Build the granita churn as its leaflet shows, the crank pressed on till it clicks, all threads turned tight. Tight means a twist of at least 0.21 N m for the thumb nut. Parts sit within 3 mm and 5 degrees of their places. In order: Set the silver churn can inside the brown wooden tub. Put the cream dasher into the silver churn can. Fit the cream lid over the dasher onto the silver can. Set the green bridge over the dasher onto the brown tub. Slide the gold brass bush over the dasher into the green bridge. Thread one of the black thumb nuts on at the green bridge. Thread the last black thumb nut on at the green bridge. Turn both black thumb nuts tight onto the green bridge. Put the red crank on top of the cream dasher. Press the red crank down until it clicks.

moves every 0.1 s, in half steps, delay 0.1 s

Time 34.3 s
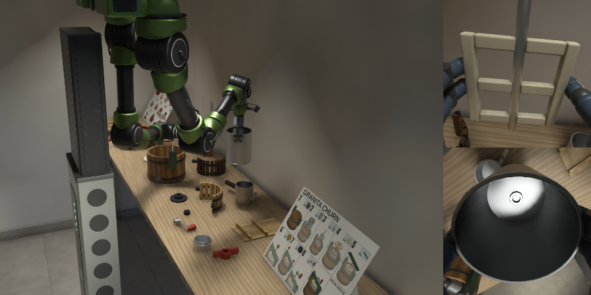C520 R519654711501600498491498400102t500439646i512558647m488558647e479632623 L489667762591500542542500409092t500554645i512445647m488445647e408645673

hold
R498496496502500500500
hold
hold
hold
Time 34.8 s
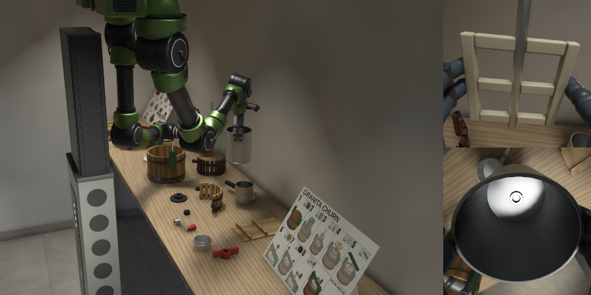C520 R519654711500600498491498400102t500439646i512558647m488558647e480631624 L489667762591500542542500409092t500554645i512445647m488445647e408645673

hold
R500496496 L500496494
R500496494 L500496492
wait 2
Rt500524501m500474500
hold
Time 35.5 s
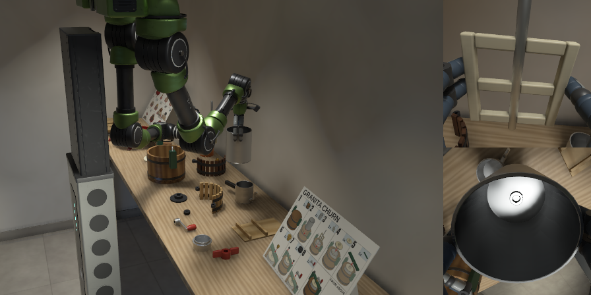C520 R519654711500600498491498400102t500439646i512558647m488558647e480631624 L489666761591500542542500409092t500554645i512445647m488445647e408645673

hold
B499502501
B498508504
B495517508
B492527512
B489535516
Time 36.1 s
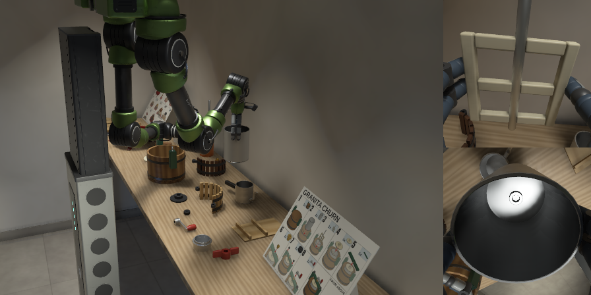C520 R516654715500600499493499400102t500439645i512558647m488558647e477631627 L484666765590500544544501410092t500554645i512445647m488445647e405645676

B487543519
B485549522
B483553524
B482556526
B481559527
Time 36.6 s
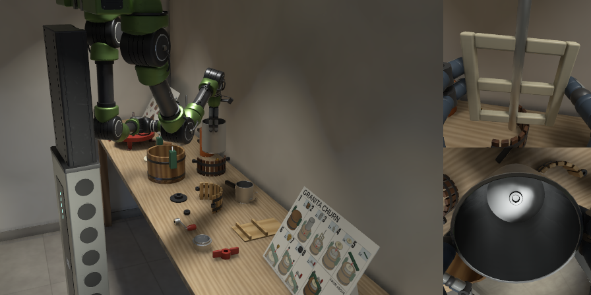C520 R489654743500600498501498400102t500439645i512558647m488558647e460631650 L454667790586500551551500414092t500554645i512445647m488445647e385645692

B481560527
B481559527
B482556526
B484553525
B485548522
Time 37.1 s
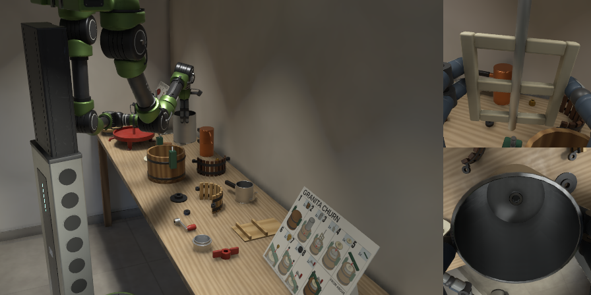C520 R453654774501600498510498401102t500439645i512558647m488558647e434631678 L414667817581500559559500419092t500554645i512445647m488445647e355645713

B487542519
B489535516
B492527513
B495518509
B497508504
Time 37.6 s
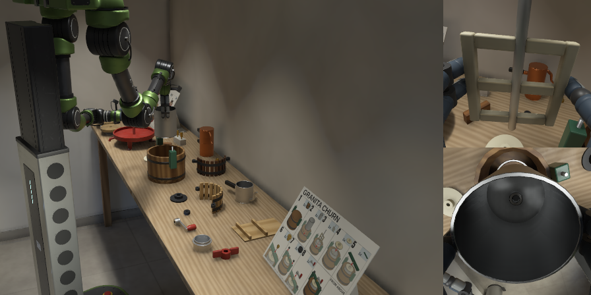C520 R430654790501600498517498401102t500439645i512558647m488558647e416631695 L388667832577500564564500423092t500554645i512445647m488445647e334644725

hold
hold
hold
hold
hold
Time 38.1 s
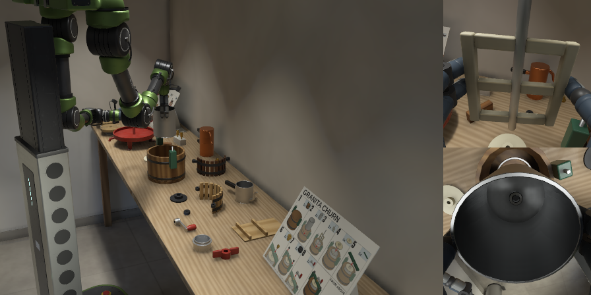C520 R430654790500600498517498401102t500439645i512558647m488558647e414631696 L388666831577500564564500423092t500554645i512445647m488445647e332644725

hold
hold
hold
hold
hold
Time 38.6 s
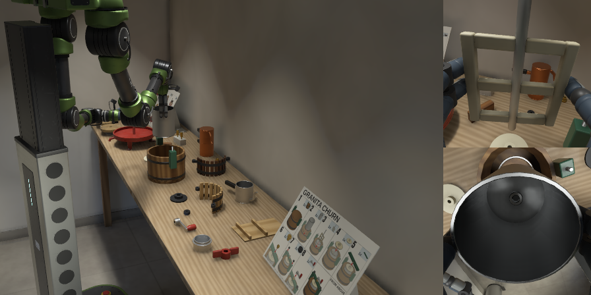C520 R429654791500600498517498401102t500439645i512558647m488558647e414631697 L387666832577500564564500423092t500554645i512445647m488445647e332645726

hold
hold
R502524498
R506554496500502500500
R508588494
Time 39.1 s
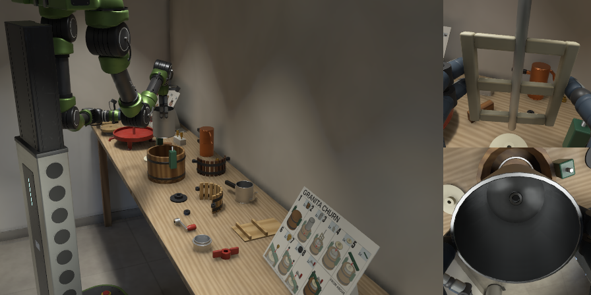C520 R430656791500600498517498401102t500439645i512558647m488558647e414631697 L387666832577500564564500423092t500554645i512445647m488445647e332645726

R510606496
R508612496500502500500
R504612496
R502610496
R500610496
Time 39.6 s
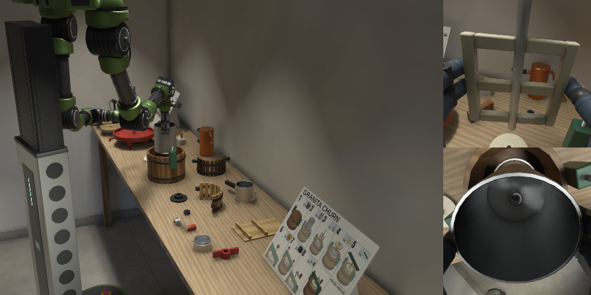C520 R431677791500600497516497401102t500439645i512558647m488558647e413634692 L387666832577500564564500423092t500554645i512445647m488445647e332645726

R500610496
R500608496
R500594496
R500578496
R498548496502500500500
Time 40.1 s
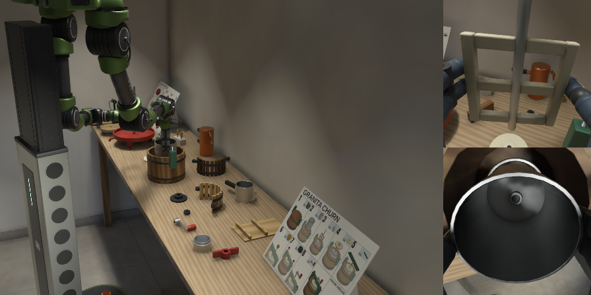C520 R431699791500600497516497401102t500439645i512558647m488558647e413634691 L387666832577500564564500423092t500554645i512445647m488445647e332645726

R498524496
hold
hold
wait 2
R500498496
R502502498
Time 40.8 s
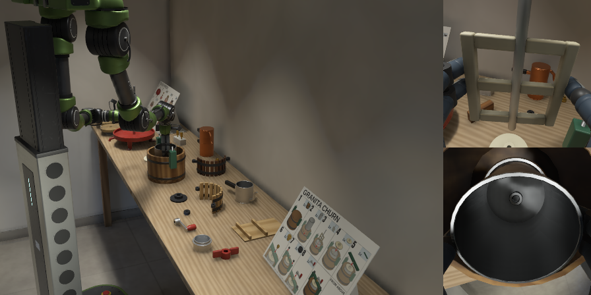C520 R431704791500600498516498401102t500439645i512558647m488558647e413634691 L387666832577500564564500423092t500554645i512445647m488445647e332645726

R502506498
R502508498
R500508498
R500508496500500500500
R500508496
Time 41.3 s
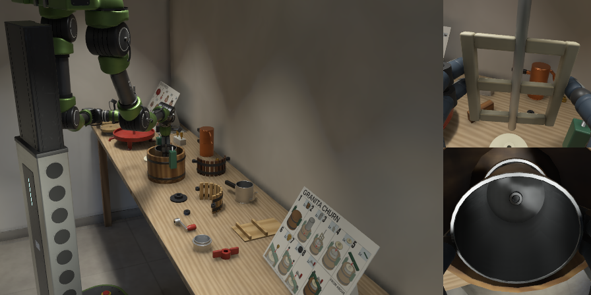C520 R431706791500600498515498401102t500439645i512558647m488558647e413634692 L387666832577500564564500423092t500554645i512445647m488445647e332645726

R500508496
R500506498
R500502498500500500500
hold
hold
hold
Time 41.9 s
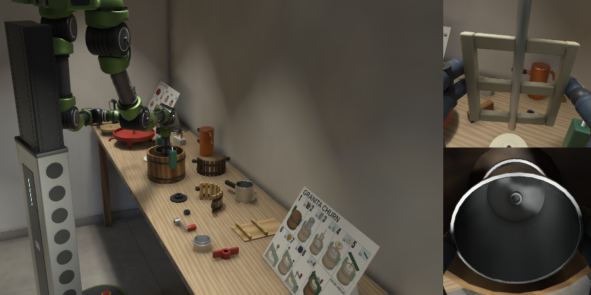C520 R431707791500600498516498401102t500439645i512559647m488558647e413634692 L387666832577500564564500423092t500554645i512445647m488445647e332644726

R500502498t500512502i500487501m500487501
Rt500499500i500499500m500499500
Rt500498500i500501500m500501500
Rt500497500i500502500m500502500
Rt500497500i500503500m500503500
Rt500493500i500508500m500508500
Rm500508500
Rt500497500
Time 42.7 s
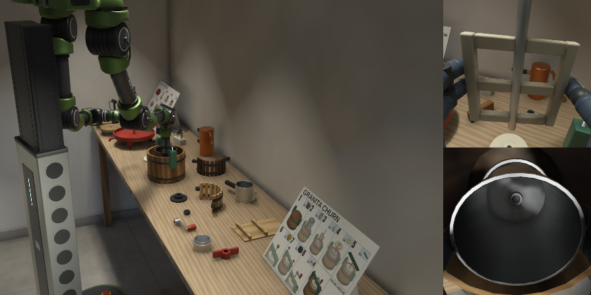C520 R431708791500600498516498401119t500430645i512567646m488567646e413634693 L387666832577500564564500423092t500554645i512445647m488445647e332645726

hold
hold
R498482496 L510500486500504500500
R500454496 L528506466500510500500
R508424500502502500500t500509500i500491500m500491500 L549512441500518500500
R526404504508508498500t500513500i500487500m500488500 L569518419500524500500
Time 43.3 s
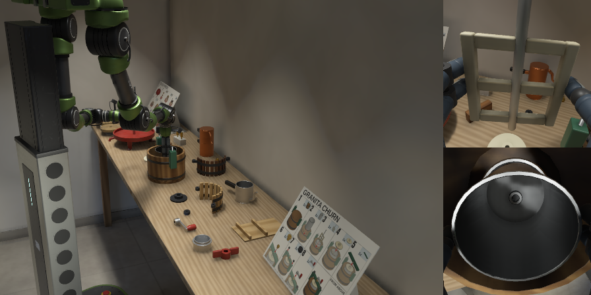C520 R431706791500600498515498401121t500430645i512569646m488569646e413634692 L389667831578500563563500422092t500554645i512445647m488445647e332644725

R552400501514514498500t500513500i500488500m500488500 L579522405500528500500
R580408493518520496500t500512500i500488500m500488500 L585524399500532498500
R606428479516522496500t500513500i500488500m500488500 L587524395500534498500
R620452463510524498500t500513500i500488500m500488500 L587524395500534500500
R625476446502524500500t500512500i500488500m500488500 L589526397500534500500
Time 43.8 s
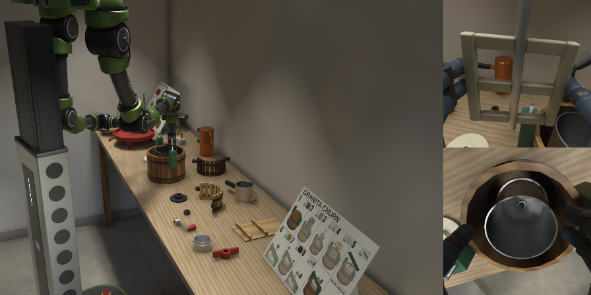C520 R442688791502600506506506400085t500449645i512551647m488551647e415636688 L404671813588499547547500412092t500554645i512445647m488445647e329644722

R623494435494524504500t500512500i500488500m500488500 L591528403500534500500
R621506425490524504500t500512500i500488500m500488500 L597534415500536500500
R619508421490526504500t500512500i500488500m500488500 L601544431502536502500
R619506419492528502500t500512500i500488500m500488500 L587552451502530502500
R617504419494528502500t500511500i500488500m500488500 L560560469502520502500
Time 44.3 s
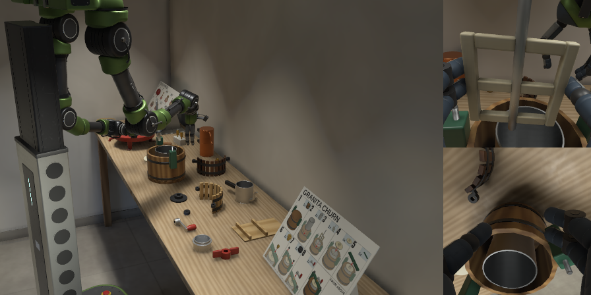C520 R467686779501600504490504401049t500467645i512534647m488534647e422636684 L423678794597499526526500403092t500554645i512445647m488445647e328644726

R617504417494528502500t500503499i500497499m500497499 L530554484500512502500
R615504415494528502500t500511497i500491498m500491498 L512534492
R605504421494526502500t500501500i500499500m500499500
R589504433494522500500t500510498i500492499m500492499
R563502451496516500500t500498502i500500501m500499501 L498500498
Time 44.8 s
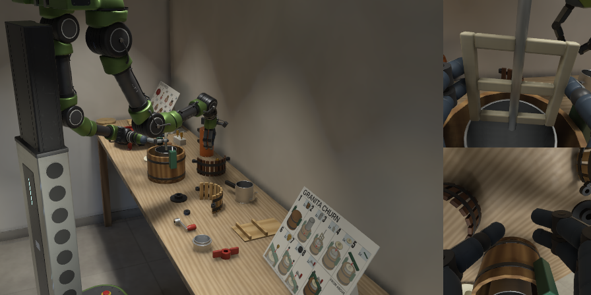C520 R490687763499600500471499404024t500480644i512522645m488522646e429636680 L431687791599500517517500401092t500554645i512445647m488445647e332645735

R536500472t500505499i500496499m500496499
Rt500495502i500502501m500501501
R504498496
L498498498
hold
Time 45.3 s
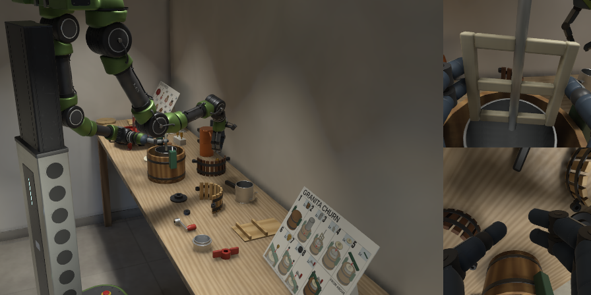C520 R498688757498600498464497407024t500479645i512520646m488520646e432635680 L431687791599500517517500401092t500554645i512445647m488445647e332645735

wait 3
R498498500 L498500500
hold
hold
R498498500
hold
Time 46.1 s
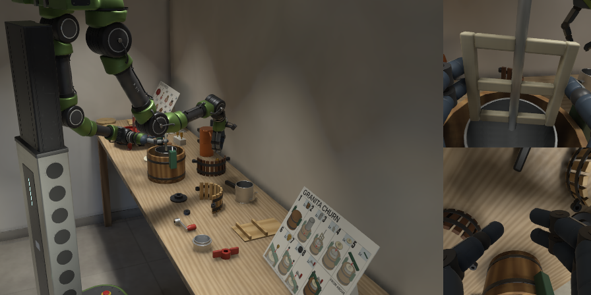C520 R498688757499600498464498407026t500478646i512521646m488521647e432635680 L431687791599500517517500401092t500554645i512445647m488445647e332645735

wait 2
R474484512502490500500 L498508498
R450468529502480500500 L498518498
R421450547504470500500 L498526498
R403438559504462498500 L498530498
R391432563504458500500 L498528500
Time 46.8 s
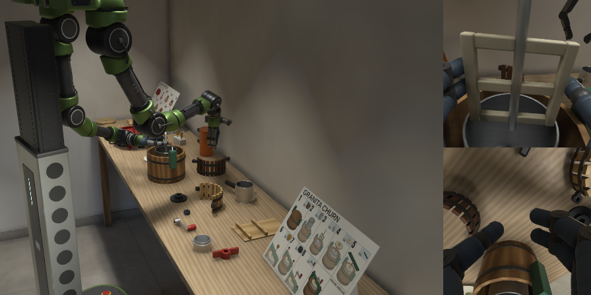C520 R491683762499600499474499403026t500478646i512521646m488521647e430635680 L431690791599500517517500401092t500554645i512445647m488445647e333645736

R387430563502456500500 L498526500
R385430561502454500500 L498518498
R385428561502452500500
R385428559502452500500 L500504498
R383428557502452500500 L500500498
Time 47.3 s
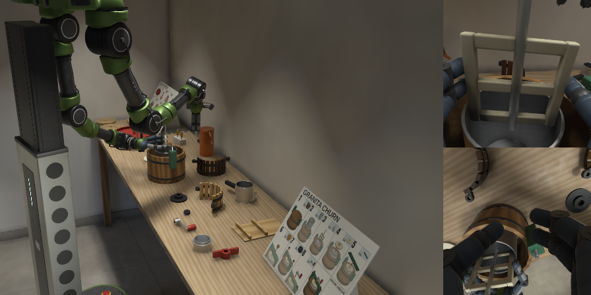C520 R469669775500600501505501400026t500478646i512521646m488521647e425635685 L431695791599500517517500401092t500554645i512445647m488445647e335645739

R381430555500452500500
R381428555500450502500
R381428553500450500500
R385430549500452502500
R400450539498458500500
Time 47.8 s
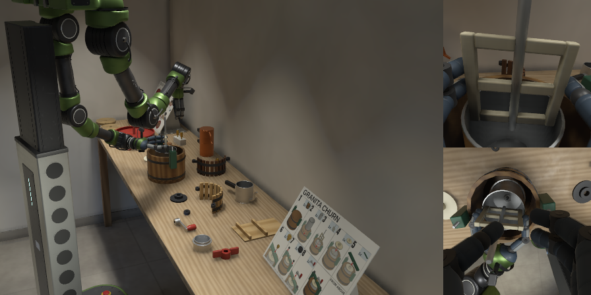C520 R445655787500600501538501408026t500478646i512521646m488521647e422631694 L431695791599500517517500401092t500554645i512445647m488445647e335645739

R422470529498468500500
R452488515498480500500
hold
hold
hold
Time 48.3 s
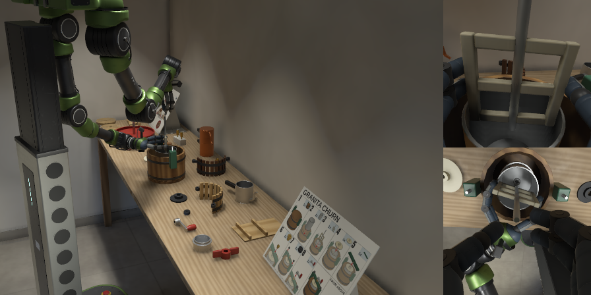C520 R433650792500600500554499416026t500478646i512521646m488521647e418628701 L431695791599500517517500401092t500554645i512445647m488445647e335645739

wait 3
R500498496
hold
hold
R500520496
R500540496502498502500
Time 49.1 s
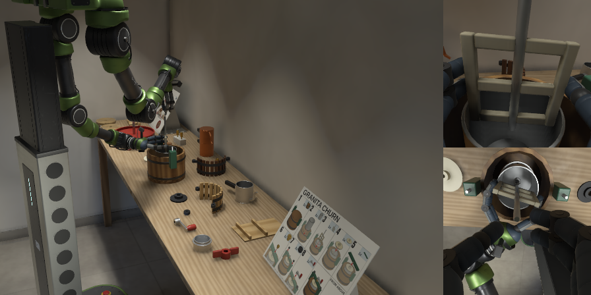C520 R433650792500600500554500416026t500478646i512521646m488521647e418628701 L431695791599500517517500401092t500554645i512445647m488445647e335645739

R500554496
R500554496
R500548496
R500542496
R500528496
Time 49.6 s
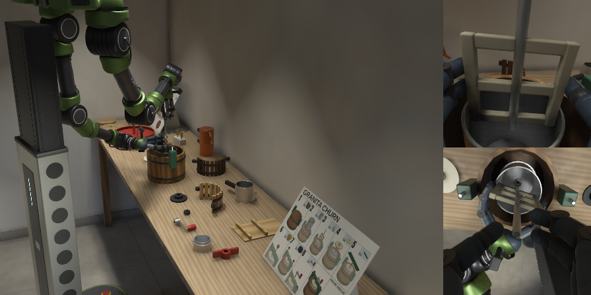C520 R433660792499600500555501416026t500478646i512521646m488521647e418630698 L431695791599500517517500401092t500554645i512445647m488445647e335645739

R498516496
hold
Rt500505500i500496500m500496500
Rt500506500i500495500m500495500
Rt500506500m500495500
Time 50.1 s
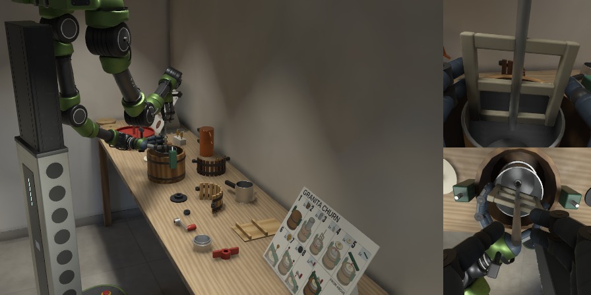C520 R433663792499600500555501416023t500480646i512520647m488519647e417630697 L431695791599500517517500401092t500554645i512445647m488445647e335645739

Rt500506500i500495500m500495500
Rt500506500i500495500m500495500
Rt500506500i500495500m500495500
Rt500506500i500495500m500495500
Rt500501499i500495500m500495500
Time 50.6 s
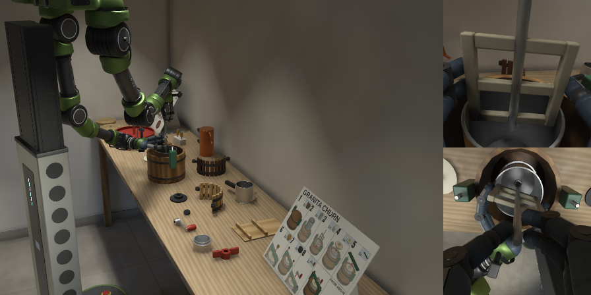C520 R433663792499600500555501416007t500488646i512513647m488512647e417630697 L431695791599500517517500401092t500554645i512445647m488445647e335645739

Rt500500499i500495500m500495500
R500498496i500495500m500499500
Ri500495500
Rt500505498i500498499m500497498
Rt500509497i500497498m500493497
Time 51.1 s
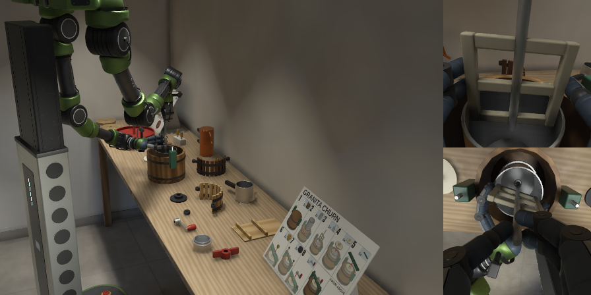C520 R433663792499600500555501416003t500488646i512506647m488510647e417630697 L431695791599500517517500401092t500554645i512445647m488445647e335645739

Rt500508497
Rt500504499i500501500m500496499
hold
Rm500495498
Ri500501500
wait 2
Lt500488501i500510501m500510501
Lt500499500i500500501m500500501
Lt500501500i500498500m500498500
Lt500503500i500498500m500498500
Lt500504500i500497500m500497500
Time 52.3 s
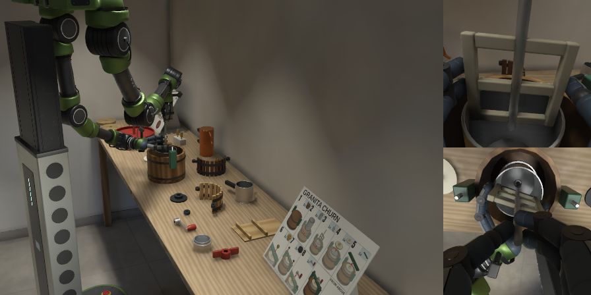C520 R433663792499600500555501416001t500489646i512506645m488509647e417630697 L431695791599500517517500401097t500557645i512443647m488443647e335645739

Lt500509500i500493500m500493500
Lt500509500i500493500m500493500
Lt500506500
hold
Rt500505498i500499500
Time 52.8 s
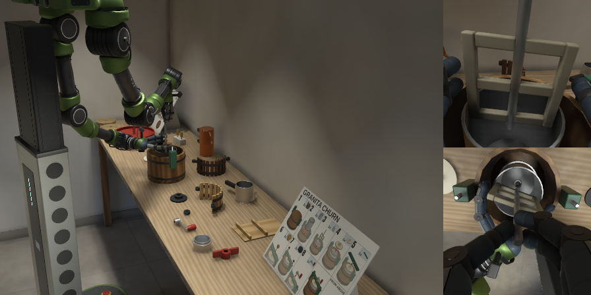C520 R433663792499600500555501416001t500489646i512506645m488510647e417631697 L431695791599500517517500401113t500566645i512436647m488436647e335645739

L490498496
Rm500494498 L472498492
L450498489
Rt500505498m500493498 L434498487
R500508498500496498500i500499500 L430498487
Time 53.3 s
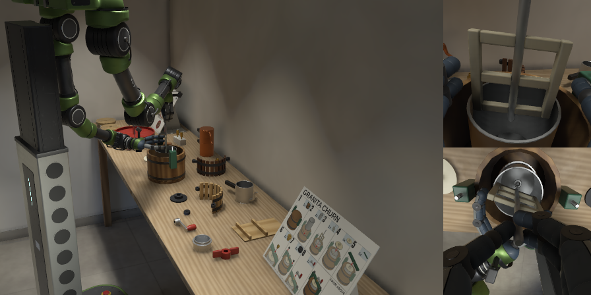C520 R433663792499600500555501416000t500490645i512505645m488510647e417631697 L426695790599500517517500401113t500566645i512436647m488436647e333645737

R500524498500490498500i500499499 L438498487
R500542498500484498500t500506497 L454498489
R498554498500480500500i500499499m500492497 L474500492
R500560498500476500500
R500562498500476500500t500506498i500499500
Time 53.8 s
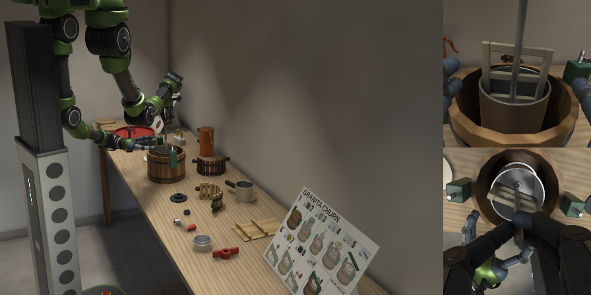C520 R433670792500600500562500421000t500490645i512504644m488510647e418631697 L416695788599500517517500401113t500566645i512436647m488436647e331645731

R498560498500476498500
R498556498500478498500 L498498498
R498544498500482498500m500491497
R498528496500488500500m500491496
R500512496t500507497i500499500
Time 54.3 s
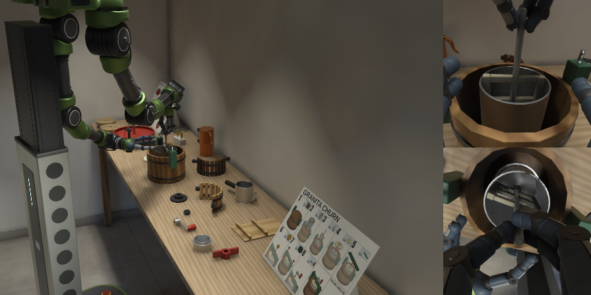C520 R433681792501600500573499431000t500490645i512503644m488510647e418630698 L416695788599500517517500401113t500566645i512436647m488436647e331645731

hold
Rm500491496
Rm500490496
hold
R498500496i500499499
R498504494t500508497
R500508494
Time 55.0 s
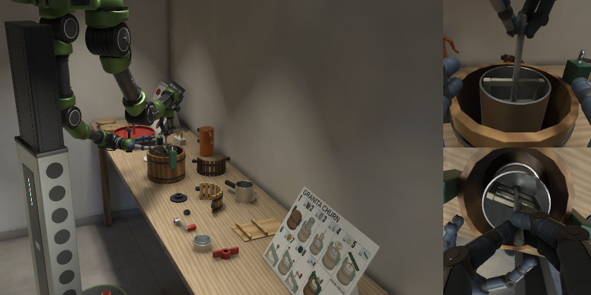C520 R433682792501600499574499433000t500491645i512502644m488510647e418630698 L416695788599500517517500401113t500566645i512436647m488436647e331645731

R500510494m500489496
R500510494
R500512496
R500512496
R500512498
